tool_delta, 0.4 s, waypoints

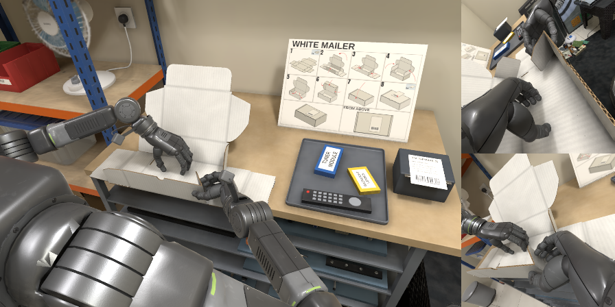R -123 571 581, -86 37 35, 39 6 92, 34, tips 15 25 123, 21 73 124, 4 76 124, -12 74 122, -28 76 109. L -217 603 699, 0 100 1, -97 0 24, 47, tips 16 -13 124, 21 -76 125, 4 -76 125, -12 -78 121, -27 -80 109. Base. Camera 1470, -4 62 78, 100 7 0

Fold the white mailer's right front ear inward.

R501500505507500497475t501510498i500490499m500493500r500493500l500493500 L502503517500501500485t499493500i500502500m500499500r500499500l500500500 B500500500
